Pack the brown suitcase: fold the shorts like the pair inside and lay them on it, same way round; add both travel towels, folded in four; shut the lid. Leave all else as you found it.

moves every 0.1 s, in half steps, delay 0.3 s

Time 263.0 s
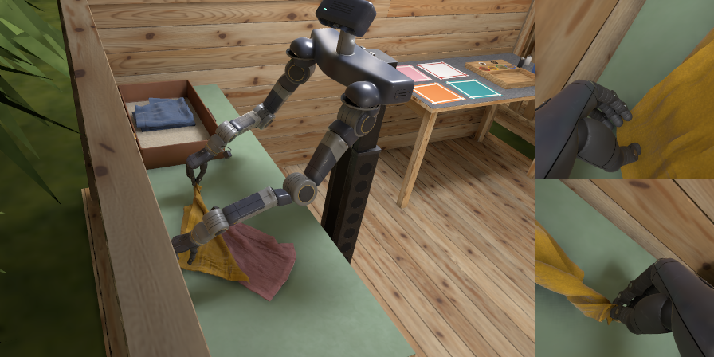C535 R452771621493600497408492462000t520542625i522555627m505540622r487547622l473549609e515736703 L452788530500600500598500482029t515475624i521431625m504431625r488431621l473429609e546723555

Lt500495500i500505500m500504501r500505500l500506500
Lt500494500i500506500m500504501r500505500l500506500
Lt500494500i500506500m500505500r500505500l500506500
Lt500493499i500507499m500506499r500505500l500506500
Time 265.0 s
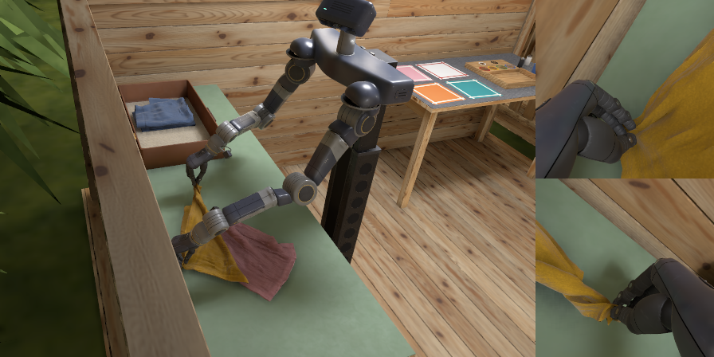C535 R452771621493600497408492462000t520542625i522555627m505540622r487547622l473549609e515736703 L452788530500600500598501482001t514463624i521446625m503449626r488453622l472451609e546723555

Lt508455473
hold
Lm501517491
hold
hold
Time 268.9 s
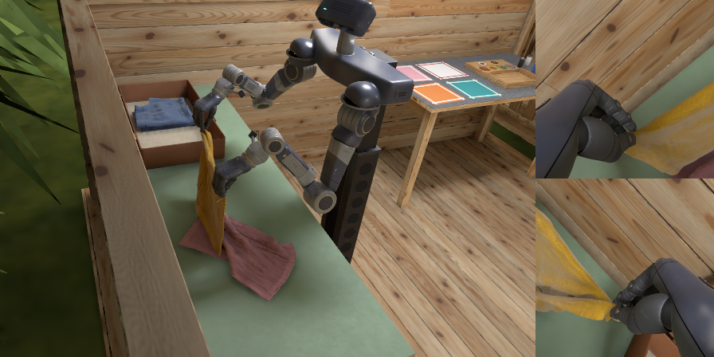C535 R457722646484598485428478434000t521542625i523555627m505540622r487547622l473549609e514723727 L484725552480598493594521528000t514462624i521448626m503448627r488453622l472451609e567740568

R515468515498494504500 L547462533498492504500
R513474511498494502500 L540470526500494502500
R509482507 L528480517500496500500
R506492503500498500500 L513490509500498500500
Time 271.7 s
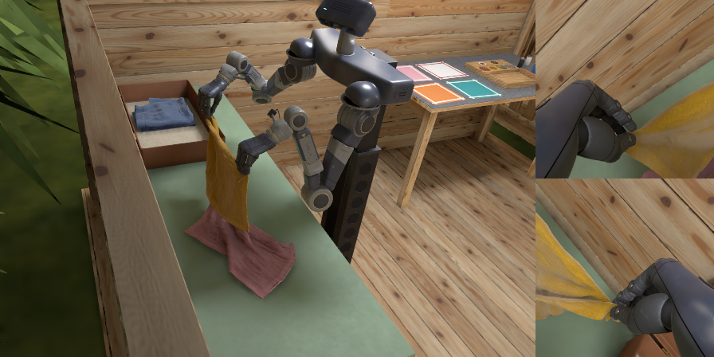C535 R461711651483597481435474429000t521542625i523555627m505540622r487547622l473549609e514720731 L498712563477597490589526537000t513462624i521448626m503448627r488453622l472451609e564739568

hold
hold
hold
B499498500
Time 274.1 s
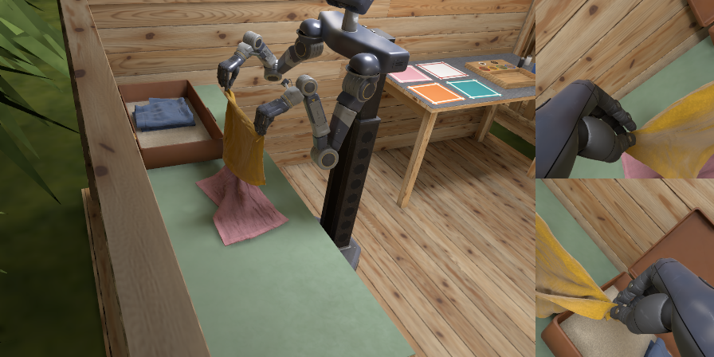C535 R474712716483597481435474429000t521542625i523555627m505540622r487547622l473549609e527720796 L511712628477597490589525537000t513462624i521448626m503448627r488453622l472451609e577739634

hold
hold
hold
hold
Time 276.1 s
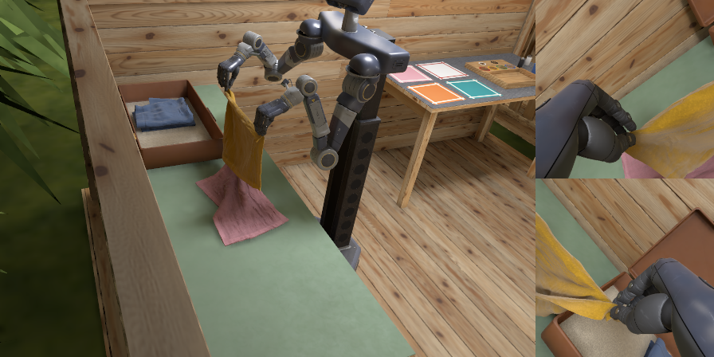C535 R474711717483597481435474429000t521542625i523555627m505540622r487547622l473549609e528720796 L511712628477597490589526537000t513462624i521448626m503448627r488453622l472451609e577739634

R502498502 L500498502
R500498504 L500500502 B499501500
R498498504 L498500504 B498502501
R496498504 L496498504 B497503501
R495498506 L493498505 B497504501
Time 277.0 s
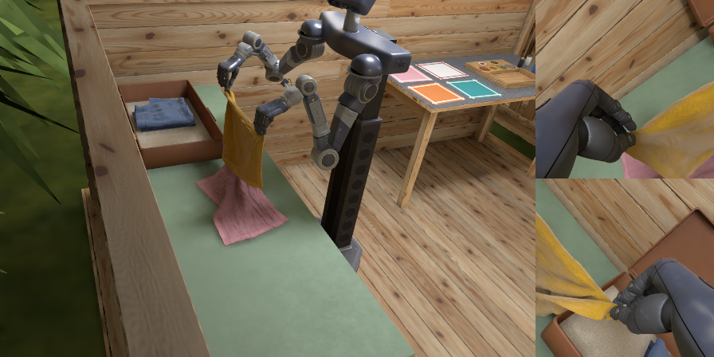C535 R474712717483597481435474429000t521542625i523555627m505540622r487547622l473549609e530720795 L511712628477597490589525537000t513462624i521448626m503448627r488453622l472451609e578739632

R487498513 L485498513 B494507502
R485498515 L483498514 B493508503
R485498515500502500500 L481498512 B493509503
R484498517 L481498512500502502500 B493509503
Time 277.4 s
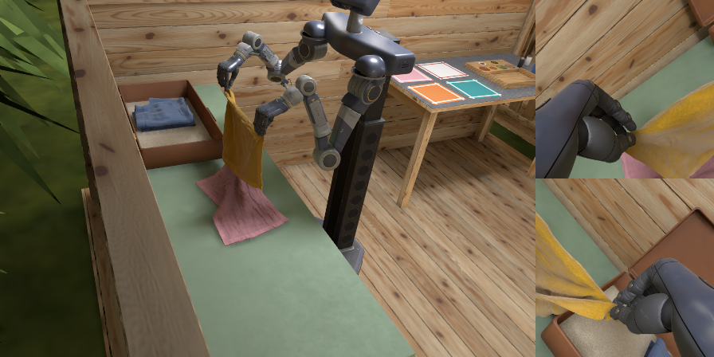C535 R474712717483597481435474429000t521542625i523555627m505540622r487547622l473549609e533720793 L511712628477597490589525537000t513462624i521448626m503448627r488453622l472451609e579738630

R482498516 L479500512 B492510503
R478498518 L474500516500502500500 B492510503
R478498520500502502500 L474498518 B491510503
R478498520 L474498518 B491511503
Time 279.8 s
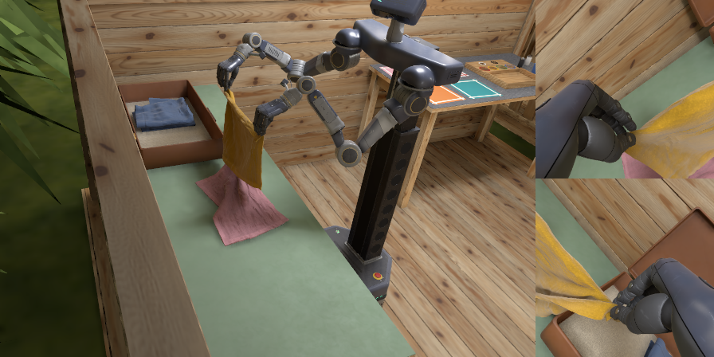C535 R473712717483597481435475429000t521542625i523555627m505540622r487547622l473549609e556710775 L511712628477597490589526537000t513462624i521448626m503448627r488453622l472451609e596724617

R480498518 L476498516 B492510503
R484498517 L479498514500502502500 B493510503
R485498515 L481500510 B493509503
R485496513500502500500 L483498510502502500500 B493508503
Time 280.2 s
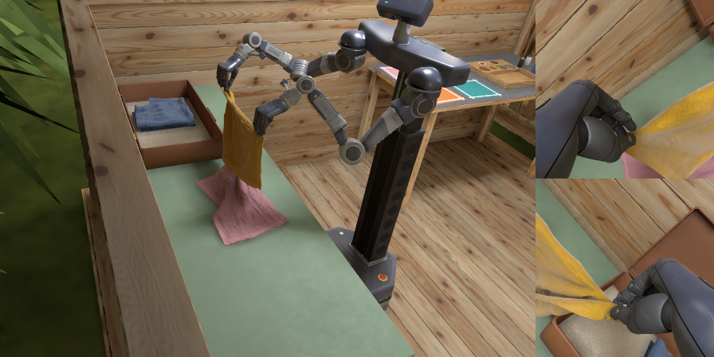C535 R473712717483597481434474429000t521542625i523555627m505540622r487547622l473549609e559709771 L511712628477597490589525537000t513462624i521448626m503448627r488453622l472451609e599721616

R487496513 L485496513 B494508502
R487498513 L485498513 B494507502
R489498511 L485498509 B495506502
R491498509 L489498507e492488497 B495506502
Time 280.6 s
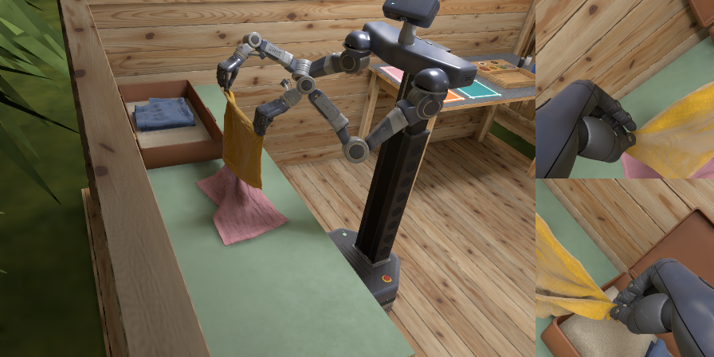C535 R473711716483597481434474429000t521542625i523555627m505540622r487547622l473549609e561707768 L511712628477597490589525537000t513462624i521448626m503448627r488453622l472451609e602718615

R493498507502502502500 L491498507 B496505501
R495496506 L494498503 B497504501
R495496506 L495498506500502500500 B497503501
R495498506 L496498504 B498503501
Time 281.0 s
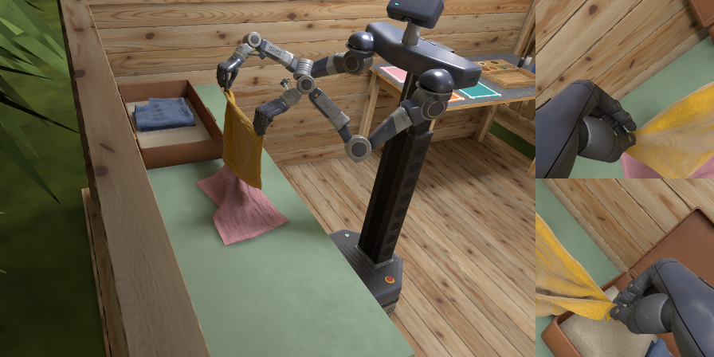C535 R473712717483597481435474429000t521542625i523555627m505540622r487547622l473549609e562705765 L511712628477597490589525537000t513462624i521448626m503448627r488453622l472451609e603716615

R500498502 L498500502 B498502501
R502498500
hold
hold
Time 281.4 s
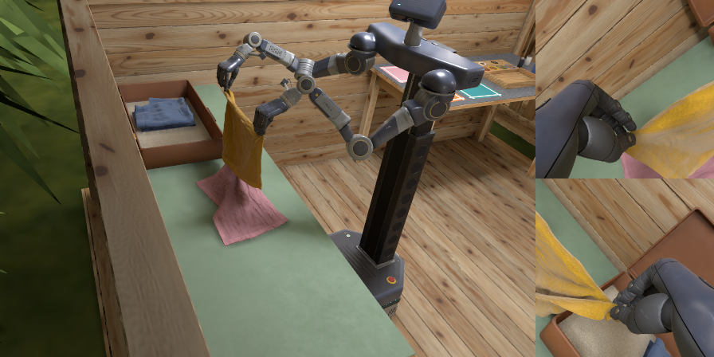C535 R473712717482597481435474429000t521542625i523555627m505540622r487547622l473549609e563704764 L511712628477597490589525537000t513462624i521448626m503448627r488453622l472451609e604714614

R502498500
hold
hold
hold
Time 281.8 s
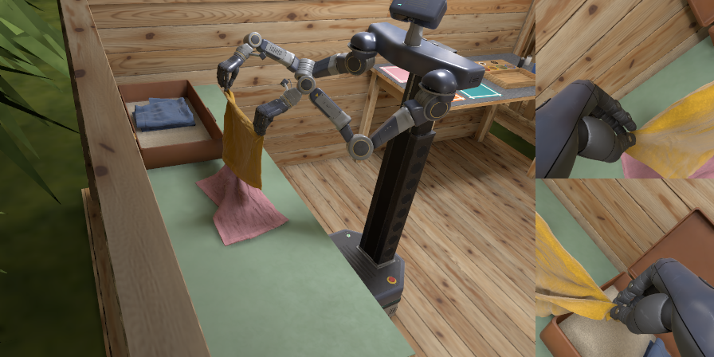C535 R473712717482597481435474429000t521542625i523555627m505540622r487547622l473549609e564704764 L511712628477597490589525537000t513462624i521448626m503448627r488453622l472451609e605714614

R507500489 L509500491
R512502479502496500500 L516502479500498500500
R518502464502494500500 L525504466500498498500
R523502454502492498500 L532504457502498498500
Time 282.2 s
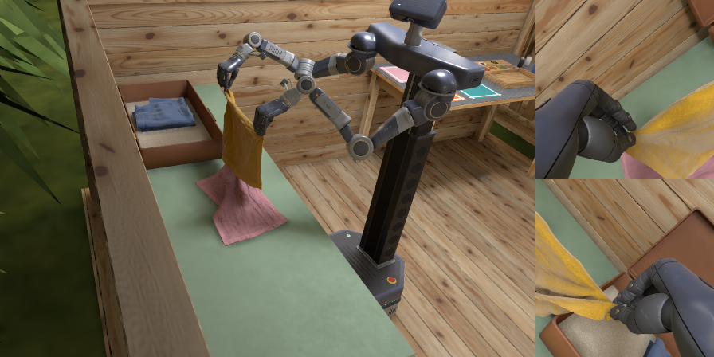C535 R474712716482597481435474429000t521542625i523555627m505540622r487547622l473549609e564705764 L511712627477597490589525537000t513462624i521448626m503448627r488453622l472451609e605715614

R525504448502492498500 L533504453502496498500
R525506448502492498500 L533506453500496498500
R523506450502492498500 L533506453500496498500
R523506452502492498500e493500489 L535506453500496496500
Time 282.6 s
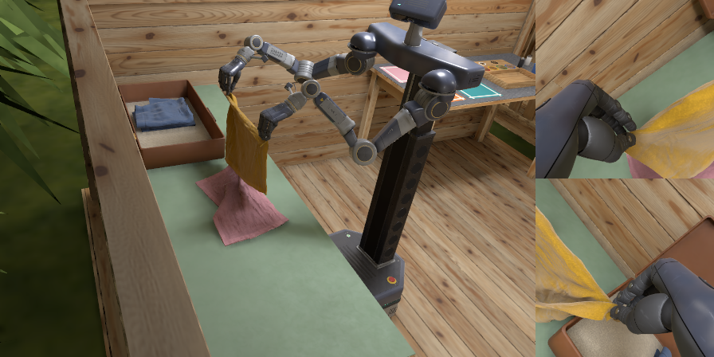C535 R477713708484597482438476426000t521542625i523555627m505540622r487547622l473549609e563706762 L516713620478597491589524539000t513462624i521448626m503448627r488453622l472451609e608717611

R525506450502492500500e493502489 L535506453
R525504448502492500500e491502487 L533506453502498498500
R523504448502492498500 L533506453502496498500
R523504448502492498500 L533504453500496498500
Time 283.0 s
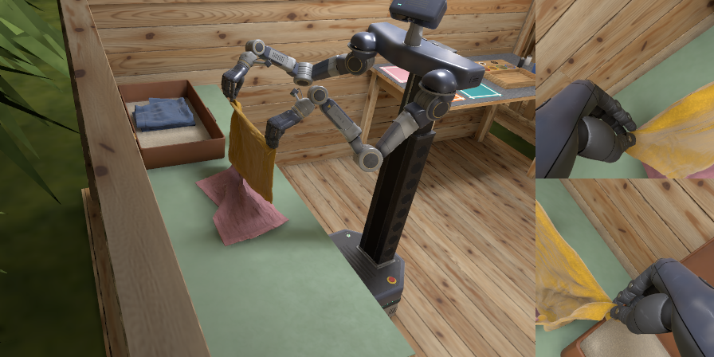C535 R482715697486598483442478421000t521542624i523555627m505540622r487547622l473549609e562707760 L523715610480598490588522541000t513462624i521448626m503448627r488453622l472451609e613721607

R523506450502492498500 L533506455500496498500
R523506450500492498500 L533506455500496498500
R525506450500492498500 L535506453500496496500
R525506448502492500500 L535506453
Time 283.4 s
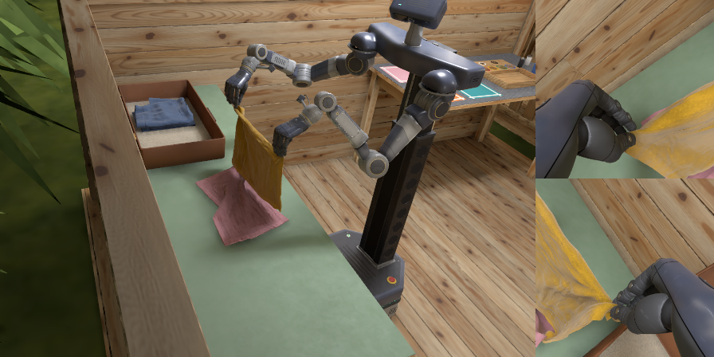C535 R486716686488598483447480418000t521542624i523555627m505540622r487547622l473549609e560708756 L530717600481598491588521544000t513462624i521448626m503448627r488453622l472451609e618725604

R523506450502492500500e486494483 L533504453502498498500
R523504452502492498500 L533506455502496498500
R518502462502494498500 L526504464
R513502473i495467483 L518502476
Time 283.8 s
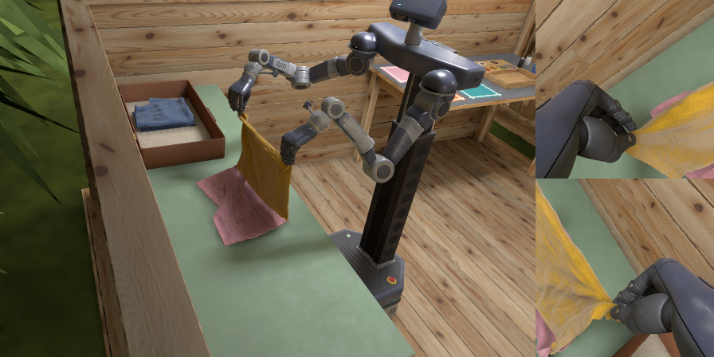C535 R491718674490598484452481414000t521542624i523555627m505540622r487547622l473549609e558709752 L536718590484598491587519546000t513462624i521448626m503448627r488453622l472451609e622727601

R507500489500498500500 L511500489
hold
R504498502 L502498500
hold
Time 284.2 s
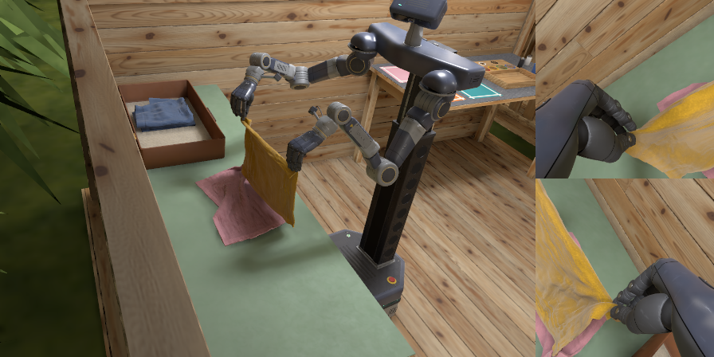C535 R494719667492598485455483413000t521542624i522555627m505540622r487547622l473549609e556708749 L541719583484598492586518547000t513462624i521448626m503448627r488453622l472451609e626729599

hold
hold
hold
hold
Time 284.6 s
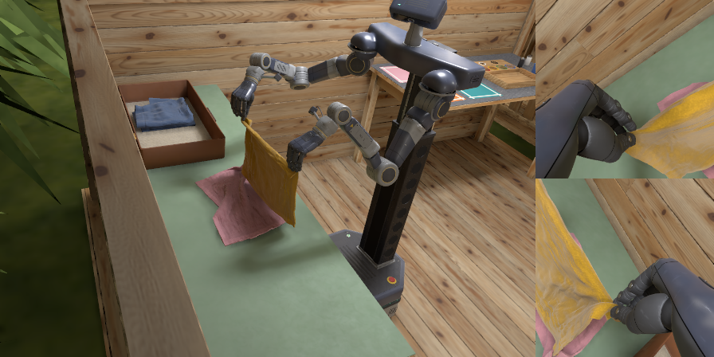C535 R494719667492598484455483412000t520542624i522555627m505540622r487547622l473549609e556708749 L541719583484598491586518547000t513462624i521448626m503448627r488453622l472451609e626729599

hold
L504498498
hold
hold
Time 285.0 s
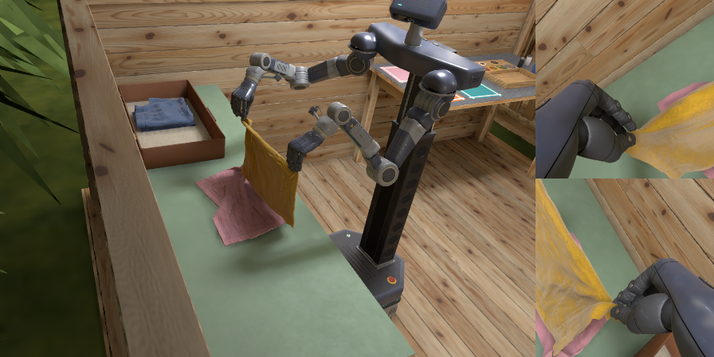C535 R494719667492598484455483412000t520542624i522555627m505540622r487547622l473549609e556708749 L541719583484598491586518547000t513462624i521448626m503448627r488453622l472451609e626729599

hold
hold
hold
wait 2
R506506501 L508506503
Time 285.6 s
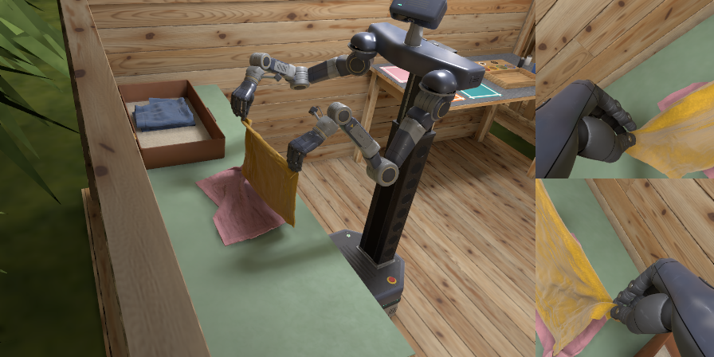C535 R494719667492598484455483412000t520542624i522555627m505540622r487547622l473549609e556708749 L541719582484598491586518547000t513462624i521448626m503448627r488453622l472451609e626729599

R510514503 L512514505
R515522508500498500500 L517524508
R519530512 L521532510500498498500
R523534512502498500500 L523534510
R525532512502498500500 L525532512
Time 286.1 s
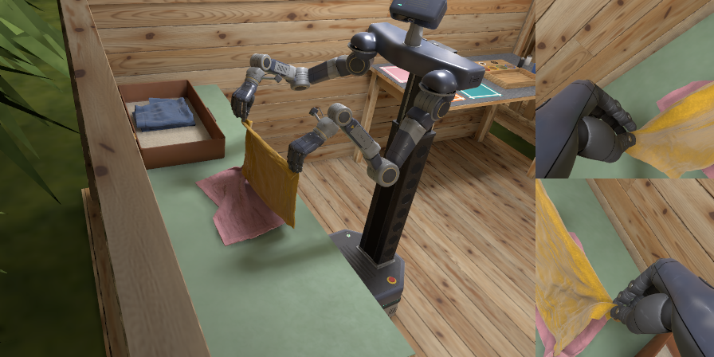C535 R495721667492598484455483412000t520542624i522555627m505540622r487547622l473549609e557709749 L542721583484598491586518547000t513462624i521448626m503448627r488453622l472451609e628730600

R527528513 L527530513502500498500
R527528515502498500500 L527528513
R529528515502496500500e523516512 L529528513
R529526515 L531528515500500498500
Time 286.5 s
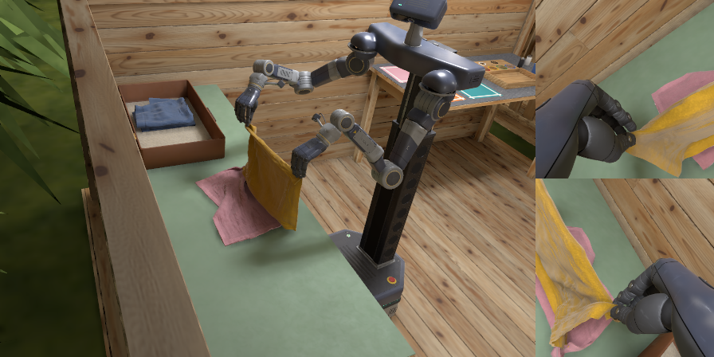C535 R499728670492599485456483412000t520542624i522555627m505540622r487547622l473549609e562715751 L546728586485599491586517548000t513462624i521448626m503448627r488453622l472451609e634735603

R531526515502498498500 L531526515
R531526515 L531526515500500498500
R531526515502498500500 L531528515
R531526515502498500500 L531528515502500498500
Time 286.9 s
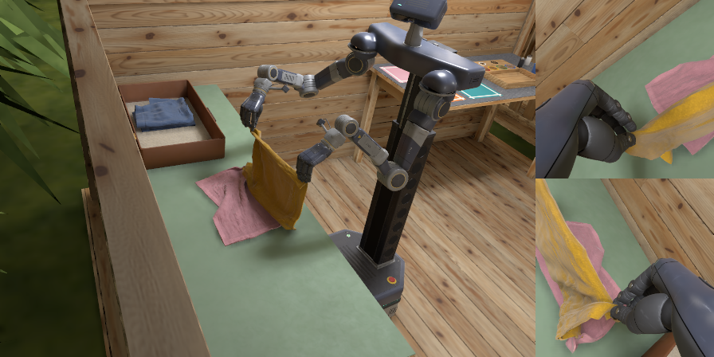C535 R505735673493599485458484411000t521543624i522555627m505540622r487547622l473549609e568720754 L552735589487599492586516548000t513462624i521448626m503448627r488453622l472451609e641740608

R531526515502498498500 L531528513
R529526515502498498500 L529526513500500498500
R529528515 L529528515500500498500
R529528515504498498500 L529528515502500498500
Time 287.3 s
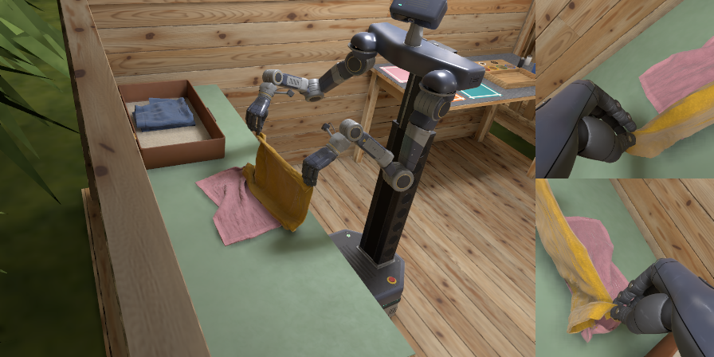C535 R511741677493599487459485410000t521543624i522555627m505540622r487547622l473549609e576725755 L559741592488599493587514548000t513462624i521448626m503448627r488453622l472451609e648743613

R531526515e530512505 L529528515
R529526515502498500500 L529526513500500498500
R529528515502498500500 L531528513500500496500
R531528515502498498500 L529528513
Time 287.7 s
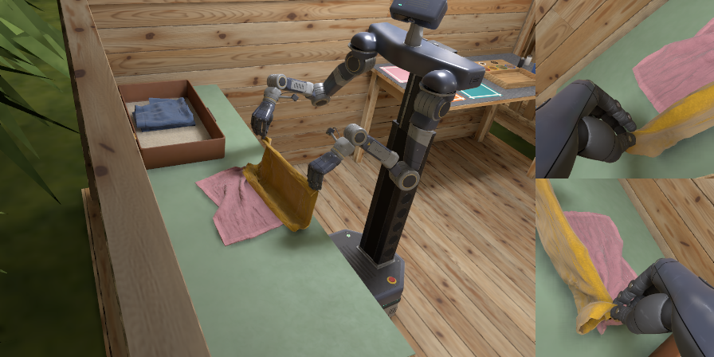C535 R517747680495599488460487409000t521543624i522555627m505540622r487547622l473549609e583730755 L565747596489599494587513548000t513462624i521448626m503448627r488453622l472451609e656745618

R529528515502498498500 L529528513502500498500
R529528515504498498500 L529528515
R529528515 L529528515500500498500
R529526515502498500500 L529526513500500498500
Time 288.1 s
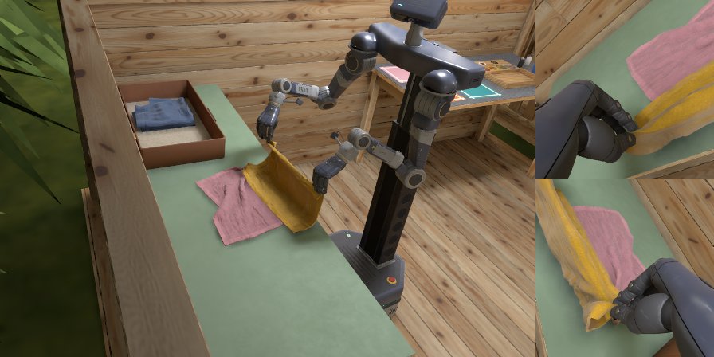C535 R524754683495599489461488409000t521543624i522555627m505540622r487547622l473549609e592734755 L571754599491599494587511548000t513462624i521448626m503448627r488453622l472451609e664746624

R523518510502498500500 L523520510
R515512508 L517514508502500498500
R508506503 L510508503
R504502500
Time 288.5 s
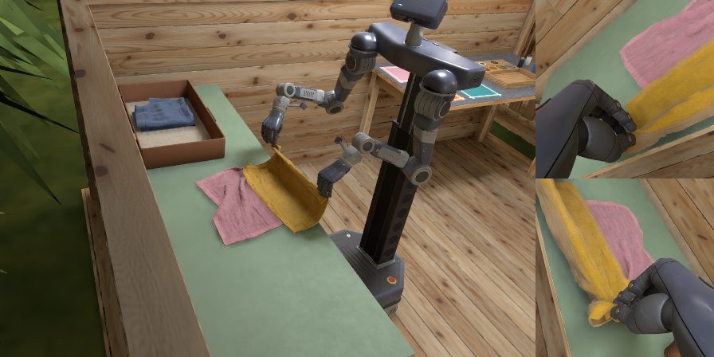C535 R530760687496600491462490408000t521543624i522555627m505540622r487547622l473549609e601737753 L577760602492600495587509548000t513462624i521448626m503448627r488453622l472451609e672746631

hold
hold
hold
hold
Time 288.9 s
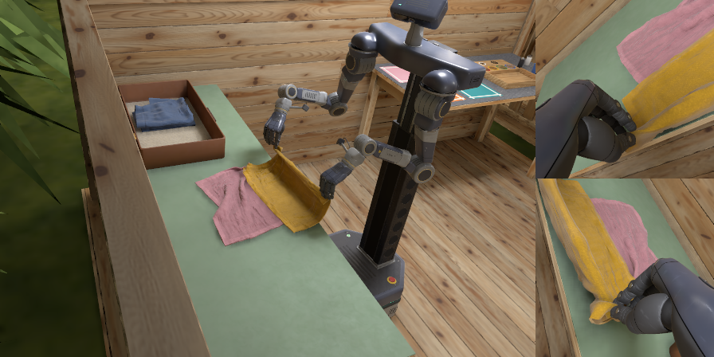C535 R531762688496600492462491408000t521543624i522555627m505540622r487547622l473549609e604738751 L579762603493600496587508548000t513462624i521448626m503448627r488453622l472451609e675745633

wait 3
R498500496500498500500 L498500498
R493502493500496500500 L495504493
R485506488500494500500 L489506489
R479508484502492500500 L485506485498498500500
R480508482502490500500 L483508484
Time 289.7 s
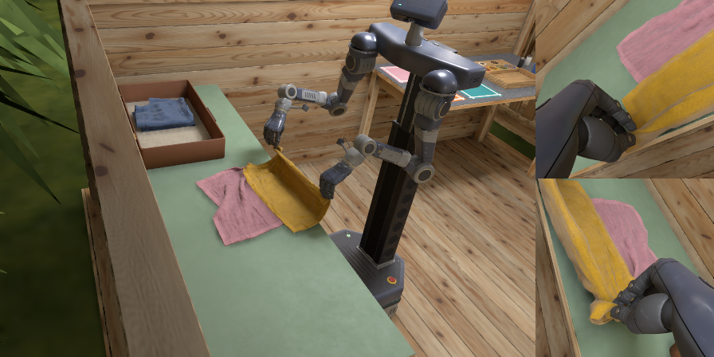C535 R531762687496600492463491408000t521543624i522555627m505540622r487547622l473549609e604738752 L578762603493600496587508548000t513462624i521448626m503448627r488453622l472451609e674746632

R480508482500490500500 L483510484500498502500
R480510482500492500500 L483510484
R480510482500492500500 L483510484
R482510482500490500500 L483512484
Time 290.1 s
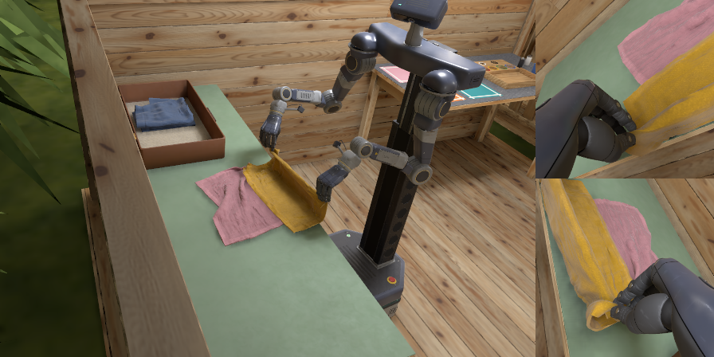C535 R527764684497600492468492406000t521543624i522555627m505540622r487547622l473549609e596736753 L575764600493600495587508549000t513462624i521448626m503448627r488453622l472451609e671746630

R481512484502488500500e460482502 L483514484
R480512482502488500500e460480500 L483512484498500502500
R480512482502490500500 L483512484
R482512482502490500500 L483514484
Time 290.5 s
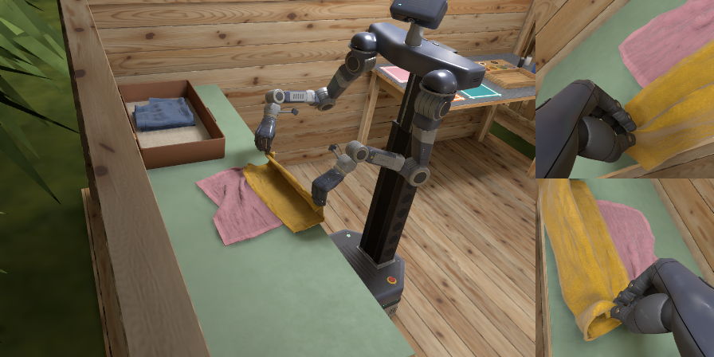C535 R522767680498600492475492404000t521543624i522555627m505540622r487547622l473549609e588733753 L571767597493600496587509549000t513462624i521448626m503448627r488453622l472451609e668746628

R484512482502490500500 L481516484500500502500
R482512482502488500500 L481514484
R479512484502488500500 L481514486
R481514484502490500500 L481514486500500502500
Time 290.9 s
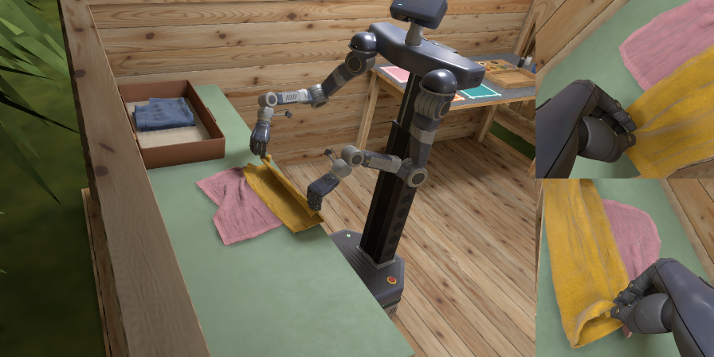C535 R517770676499600494483494402000t521543624i522555627m505539622r487547622l473549609e579729752 L566770593492600495587510549000t513462624i521448626m503448627r488453622l472451609e666746626

R481514486504490500500 L483516488
R479512486504488502500 L483514486498500504500
R479512484504488502500 L481516486
R479512486504490500500 L481516488498500504500
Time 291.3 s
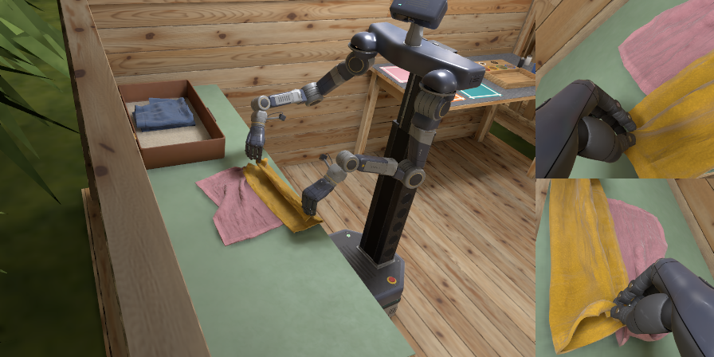C535 R513773672500600495492495400000t521543624i522555627m505539621r487547622l473549609e572726748 L561774590491599495586510549000t513462624i521448626m503448627r488453622l472451609e662746623

R481512486504490500500 L481514488
R485510490504492500500 L487510491
R491508493502494500500 L493506493500498502500
L496504498
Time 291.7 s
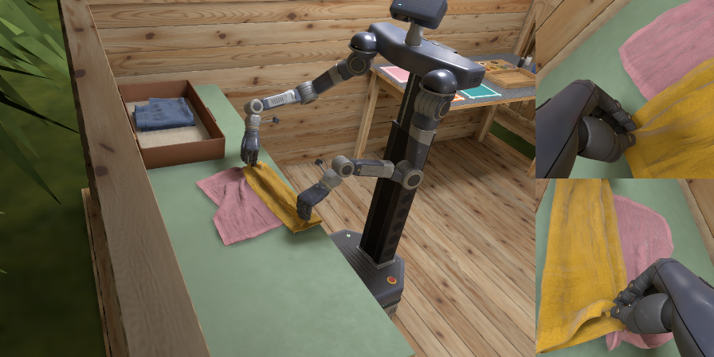C535 R507776669500600499500499400000t521543624i522555627m505539621r487547622l473549609e565723743 L557777587489599493586513549000t513462624i521448626m503448627r488453622l472451609e660746621

R502498500
hold
L504498500
hold
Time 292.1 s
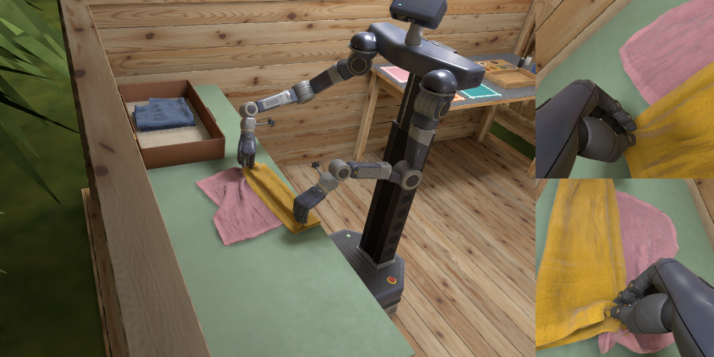C535 R505778667501600500505500400000t521543624i522555627m505539621r487547622l473549609e561721739 L554779586488599493586514550000t513462624i521448626m503448627r488453622l472451609e658745620

hold
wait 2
R500500498500498500500 L500500498498500502500
R498500496 L496500496498502504500
R494500495500496502500 L492502495497502506500
